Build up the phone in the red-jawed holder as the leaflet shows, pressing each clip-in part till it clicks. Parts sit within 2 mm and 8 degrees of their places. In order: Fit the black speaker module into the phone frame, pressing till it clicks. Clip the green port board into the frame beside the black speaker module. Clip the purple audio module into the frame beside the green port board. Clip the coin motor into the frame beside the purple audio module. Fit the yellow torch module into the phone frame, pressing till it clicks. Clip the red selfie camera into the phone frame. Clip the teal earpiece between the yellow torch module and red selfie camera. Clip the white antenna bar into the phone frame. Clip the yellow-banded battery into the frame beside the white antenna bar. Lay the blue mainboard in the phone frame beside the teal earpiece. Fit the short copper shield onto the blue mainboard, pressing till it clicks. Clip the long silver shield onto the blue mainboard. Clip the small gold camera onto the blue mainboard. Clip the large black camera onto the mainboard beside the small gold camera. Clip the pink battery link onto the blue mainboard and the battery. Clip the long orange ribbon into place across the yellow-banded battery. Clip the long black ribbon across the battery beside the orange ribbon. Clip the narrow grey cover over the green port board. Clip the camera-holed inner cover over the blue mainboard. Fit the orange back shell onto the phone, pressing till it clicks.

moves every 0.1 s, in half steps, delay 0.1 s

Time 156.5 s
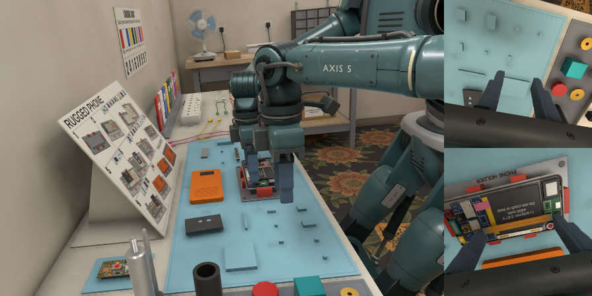C521 R509595450500600500502500400098e532539521 L519575383500600500501500400040e571517329

R500500500500500500500
hold
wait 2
R500494500
R500490500500500500482
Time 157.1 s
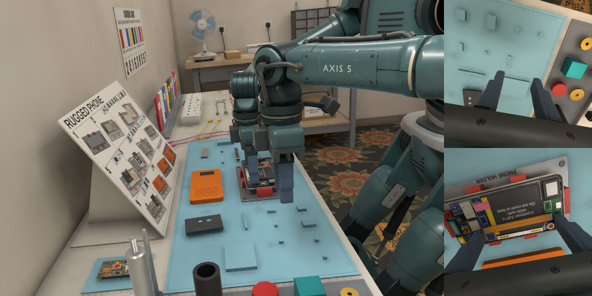C521 R510595450500600500502500400102e532539521 L519575383500600500501500400040e571517329

hold
hold
hold
hold
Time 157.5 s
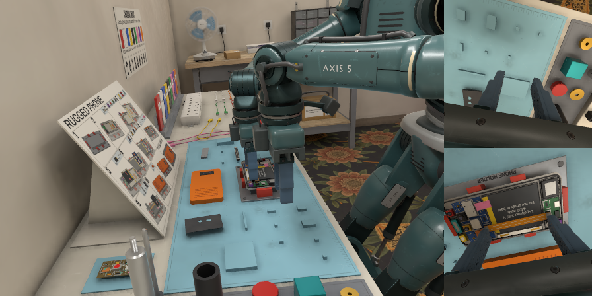C521 R509594450500600500502500400084e532538521 L519575383500600500501500400040e571517329

R504502501
R506504500
hold
R503502499
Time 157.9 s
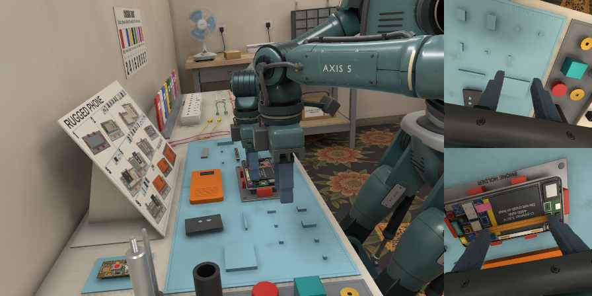C521 R510594450500600500502500400084e532539522 L519575383500600500501500400040e571517329

R501504498
hold
R498504499
R500504500
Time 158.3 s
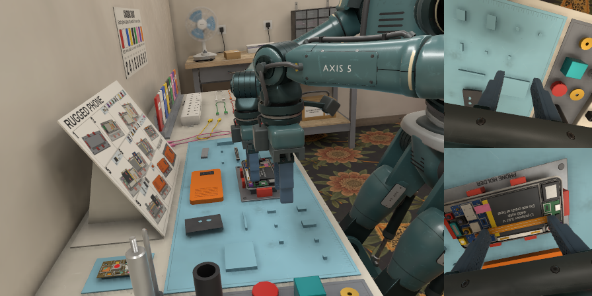C521 R510595450500600500502500400084e532539521 L519575383500600500501500400040e571517329

R500504500
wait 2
R500494500
R500484506e501500504
R494474536
R489474572500500500526
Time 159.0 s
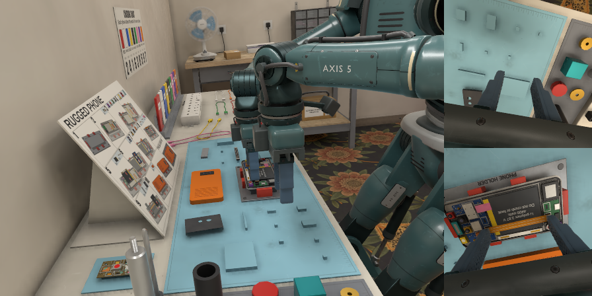C521 R510593451500600500502500400084e532538524 L519575383500600500501500400040e571517329

R484484598
R483496610
R482500618
R482502618
